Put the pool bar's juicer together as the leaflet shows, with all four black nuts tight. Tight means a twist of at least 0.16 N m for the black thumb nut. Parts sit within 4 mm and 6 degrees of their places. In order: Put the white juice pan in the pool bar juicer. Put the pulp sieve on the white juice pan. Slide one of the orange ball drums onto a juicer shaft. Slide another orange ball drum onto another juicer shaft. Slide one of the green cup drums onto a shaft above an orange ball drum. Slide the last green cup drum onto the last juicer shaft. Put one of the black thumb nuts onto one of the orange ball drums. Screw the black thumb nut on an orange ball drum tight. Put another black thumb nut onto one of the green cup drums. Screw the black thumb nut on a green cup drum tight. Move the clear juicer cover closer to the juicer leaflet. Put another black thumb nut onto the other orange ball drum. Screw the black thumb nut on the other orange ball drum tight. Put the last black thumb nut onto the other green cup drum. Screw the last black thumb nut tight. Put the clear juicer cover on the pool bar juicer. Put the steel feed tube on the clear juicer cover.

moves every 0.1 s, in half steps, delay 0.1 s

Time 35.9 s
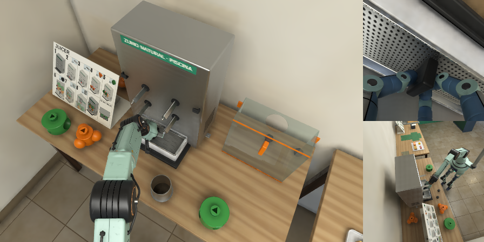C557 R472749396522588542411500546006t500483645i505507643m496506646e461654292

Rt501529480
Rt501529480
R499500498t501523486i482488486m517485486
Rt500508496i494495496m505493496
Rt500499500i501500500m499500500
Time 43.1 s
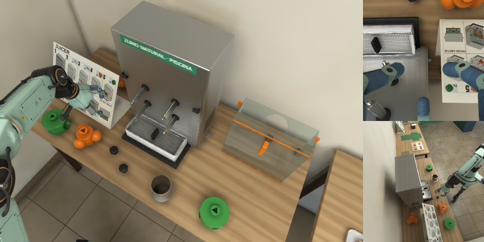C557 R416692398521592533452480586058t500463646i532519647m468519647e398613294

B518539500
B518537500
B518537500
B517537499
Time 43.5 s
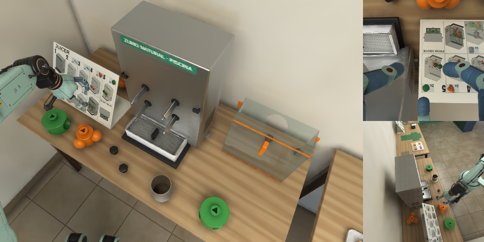C557 R402692407521592533452480586058t500463646i532519647m468519647e386613301

B517535499
B516534500
B515533500
B515531500
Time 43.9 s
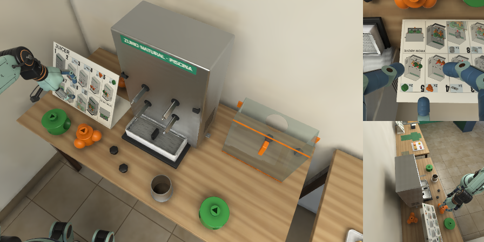C557 R388692416521592533452480586058t500463646i532519647m468519647e371613311

B514529500
B513527500
B512525500
B511523500
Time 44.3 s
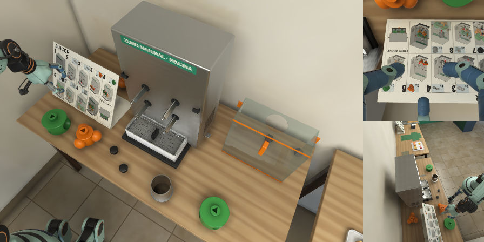C557 R375692424521592533452480586058t500463646i532519647m468519647e359613318

B509520499
B508518499
B508516500
B507513500
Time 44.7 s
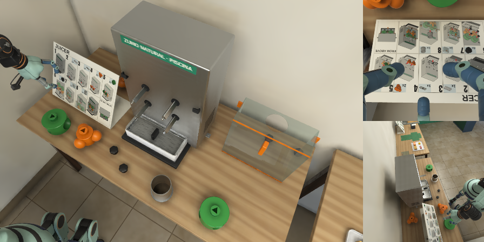C557 R366692429521592533452480586058t500463646i532519647m468519647e349613325

B505511500
B504509500
B502506500
hold
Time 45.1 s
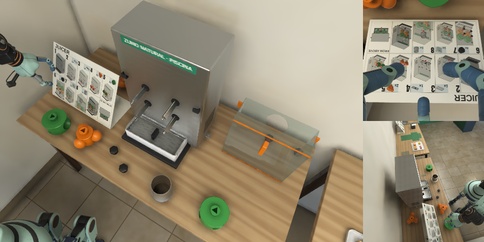C557 R361692432521592533452480586058t500463646i532519647m468519647e345613327

B503499500
B512495500
B523489500
B534483500
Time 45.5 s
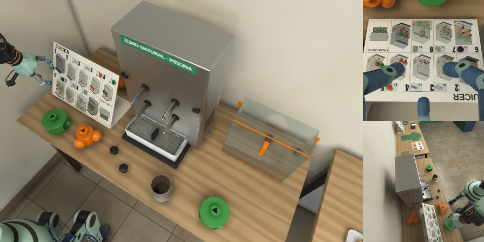C557 R362692433521592533452480586058t500463646i532519647m468519647e346613329

B544479500
B551476500
B554474500
B555474500
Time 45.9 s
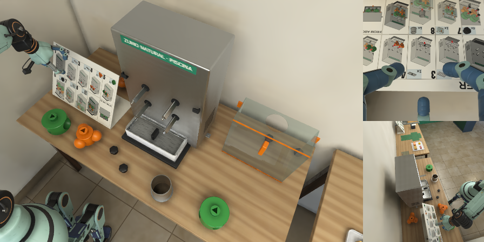C557 R373692451521592533452480586058t500463646i532519647m468519647e357613346

B554474500
B550476500
B542480500
B532484500
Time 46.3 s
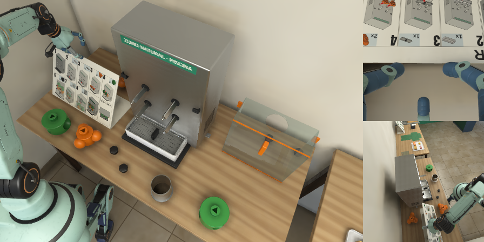C557 R388693474521592532452480586058t500463646i532519647m468519647e371613368

B522489500
B510495500
hold
hold
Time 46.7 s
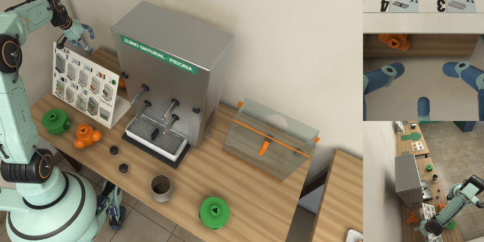C557 R394693484520592532452481586058t500463646i532519647m468519647e378613378

hold
hold
hold
hold
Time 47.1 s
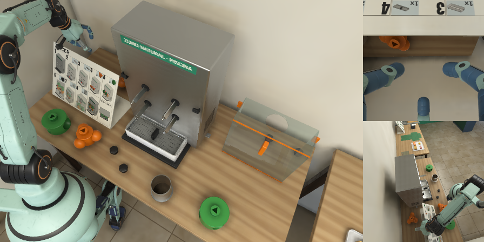C557 R394692483521592533452480586058t500463646i532519647m468519647e377613378

R531502506500514503500
R562504516499528508500
R576506520500534510500
R574504517501532507500
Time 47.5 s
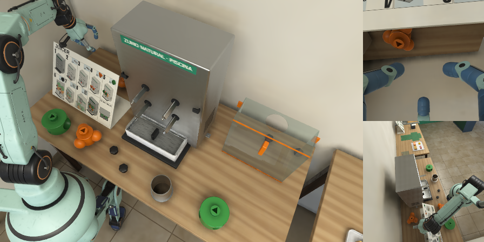C557 R401693485521593530462479590058t500463646i532519647m468519647e379615381

R575504515501532507500
R575508518502534509500
R572516518500534510500
R568524516499532511500
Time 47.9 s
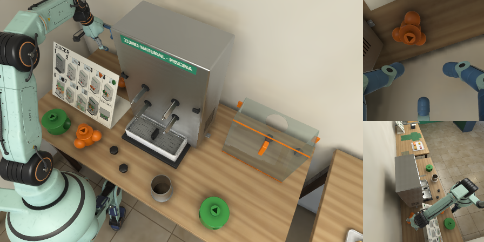C557 R417694489521594525487477597058t500463646i532519647m468519647e385621389

R558536514499530511500
R546548511497530513500
R533564509492530515500
R521578506488526517500
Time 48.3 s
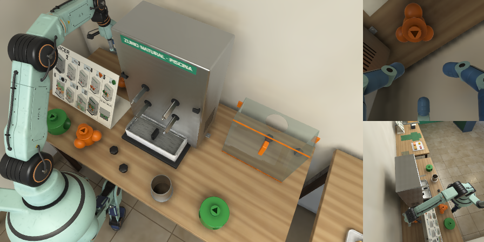C557 R430702491517597518513479597058t500463646i532519647m468519647e393630397

R511588504488524517500
R505596503487524516500
R503596503487522516500
R501592502489520515500
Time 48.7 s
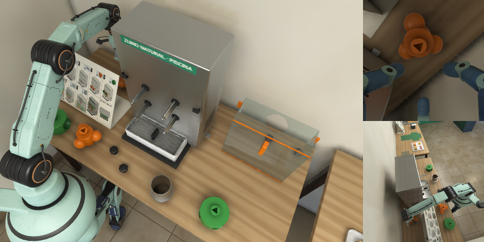C557 R433721492507600506534492594058t500463646i532519647m468519647e399645407

R500584500494512508500
R500570500
R500540500500500500500
R500514500
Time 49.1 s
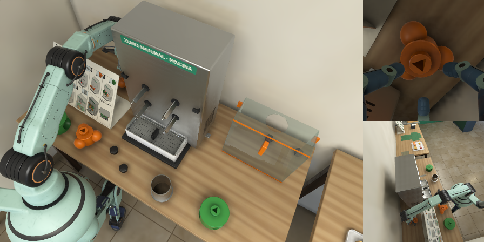C557 R433741492500600500543500590058t500463646i532519647m468519647e403657413

hold
hold
hold
R498516494501502502500
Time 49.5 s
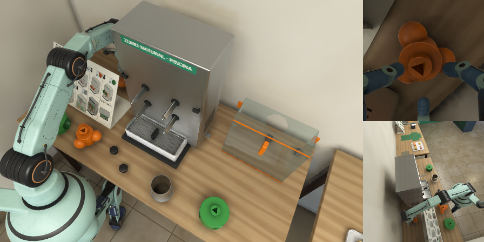C557 R433741492500600500543500590058t500463646i532519647m468519647e403657413

R497534490
R499536493501500502500
R500532497
R500528497
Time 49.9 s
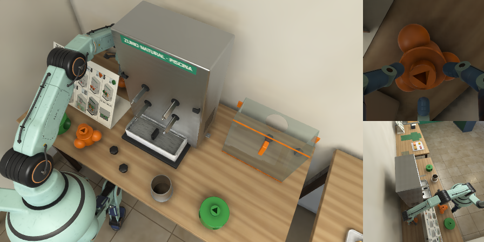C557 R432748491499600501544500590058t500463646i532519647m468519647e403657413

R500524500
R500514500
hold
hold
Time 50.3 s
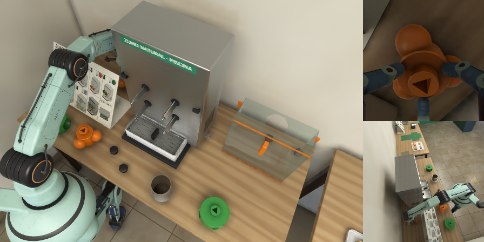C557 R432752490499600501544500590058t500463646i532519647m468519647e403658414

Rt500512500i490494500m510494500
hold
Rt500512500i489494500m511494500
Rt500503499i496498499m504497499
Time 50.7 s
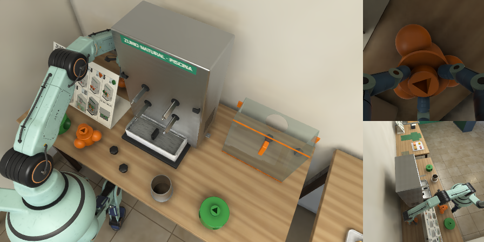C557 R432752490499600501544499590040t500473647i525514647m475514647e403658414

Rt500512495i486492493m514492493
Rt500522489i474485484m525485484
Rt500526486i469482479m530482479
Ri470482480m529483481
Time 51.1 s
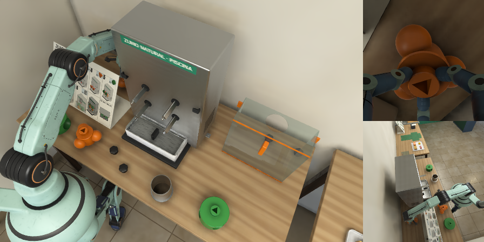C557 R432752490499600501544500590034t500475646i522513645m479512645e403659414

hold
Ri471481481
Rt500524488
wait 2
R500454500502502499500
R500408500505504496500
R500386497511508494500
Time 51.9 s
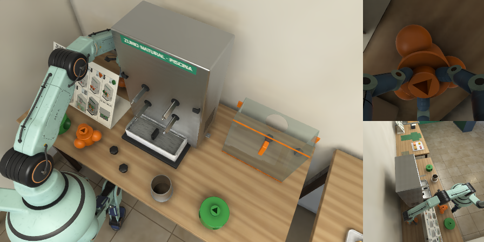C557 R433745491500600502545498589033t500476645i522513645m479512645e402653411

R500394497519512492500
R502402499525514490500
R503410497527516488500
R503416497529516489500i471480481m529484482
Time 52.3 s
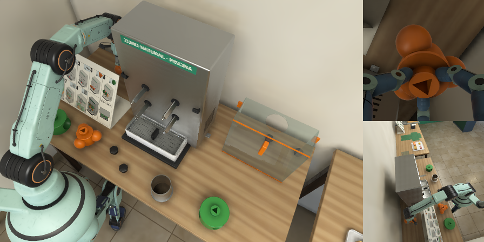C557 R433725491506599515551484584033t500476645i522513645m479512645e399639403

R502418499531516490500
R503420497532514492500
R503422497532514492500
R503420497533514493500
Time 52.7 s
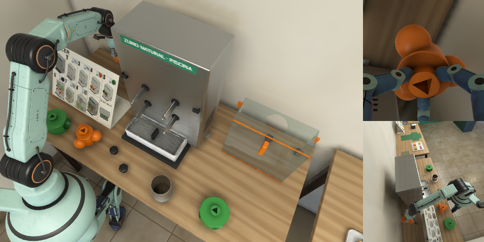C557 R434707491517592536559462571033t500476645i522513645m480512645e393624391

R502420499535514492500
R502424499533512493500
R502426499535510495500
R506432495534512497500
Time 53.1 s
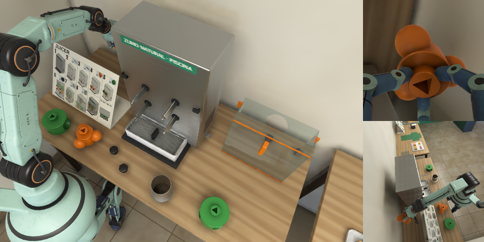C557 R435689491526579556563442552033t500476645i522513645m480512645e388615378

R508442494532510497500
R505468496520506499500
R502490499
R500498500502500499500
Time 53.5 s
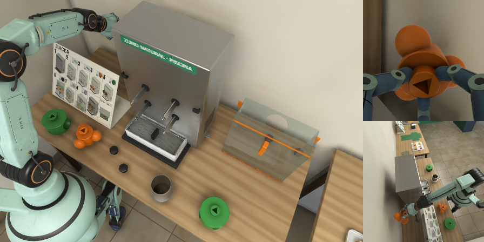C557 R436677491532565569565432534033t500476645i522513645m480512645e385610370

hold
Ri471480480m527484483
B499500500
B494502500
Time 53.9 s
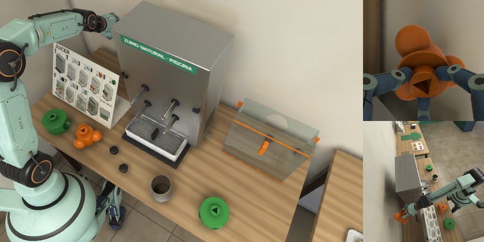C557 R436677491532564569565432534033t500476645i522513645m480512645e385610370

B486504500
B476507500
B465510500
B456513500
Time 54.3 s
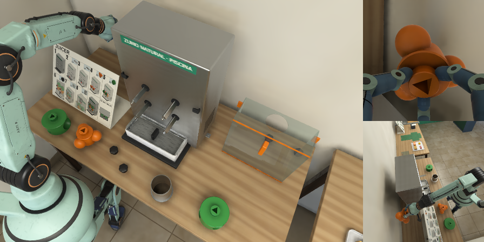C557 R434677484532565569565432534033t500476645i523513645m480512645e381610361

B449515500
B444517501
R500498497 B440518501
B438519500
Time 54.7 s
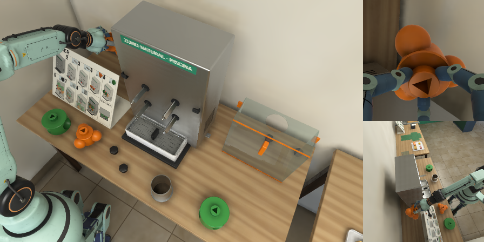C557 R424677462532565569565432534033t500476645i523513645m480512645e371610337

B436519500
B437518500
B441517500
B444517500
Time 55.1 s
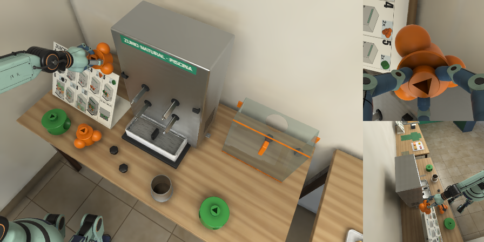C557 R413676437532564570564431534033t500476645i523513645m480512645e362610317

B450515501
B458512501
B466510500
B475508500
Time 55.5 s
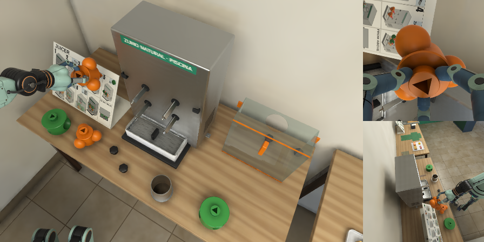C557 R404676416532564570564431534033t500476645i523513645m480512645e353610296

B485505500
hold
hold
hold
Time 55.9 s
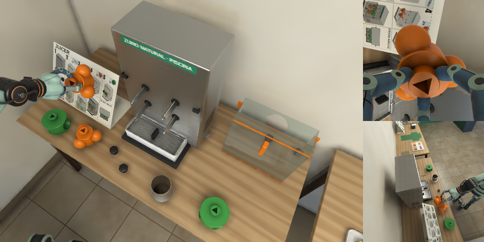C557 R401677409532564570564431534033t500476645i523513645m480512645e350610288

hold
Ri471479479m526484483
hold
hold
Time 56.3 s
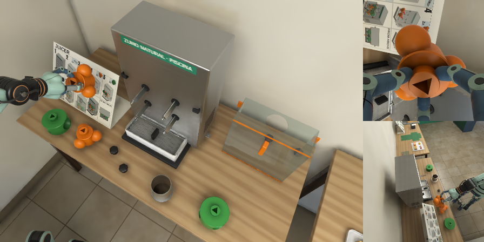C557 R401677410532564570564432534033t500476645i523513645m480512645e350610289

R499478498513502500500
R500460497526506500500
R502460493528508500500
R505470491527508501500
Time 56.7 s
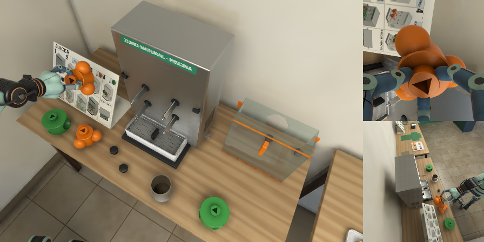C557 R401671409534556576565428524033t500475645i523512645m480512645e348608285

R513490484527508504500
R521512475526510507500
R529536466526512510500
R535554461525514511500
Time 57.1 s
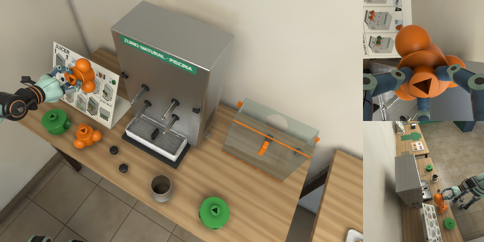C557 R404670406537543582569428507033t500475645i523512645m480512645e347607282

R538562458523514512500
R538566455521514513500
R538566455523512515500t501525487i470479479m525484484
R538566455524512514500
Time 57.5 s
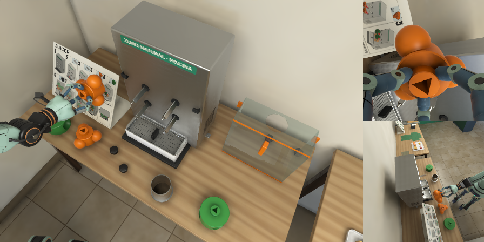C557 R413682397543532585575435487033t500475645i523512645m480512645e350609285

R540564457526512515500
R540566457526510515500
R538564458526508515500
R538564458526510515500
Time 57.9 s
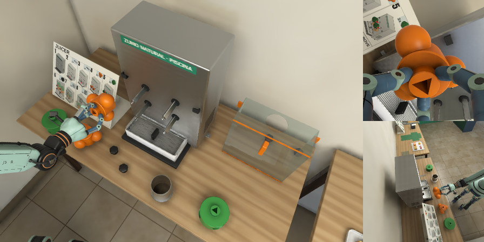C557 R421697387546522586580448470033t500475645i522512645m480512645e359614293

R537562459526508515500
R537562459527508517500
R537562459528506515500
R536558465527506514500
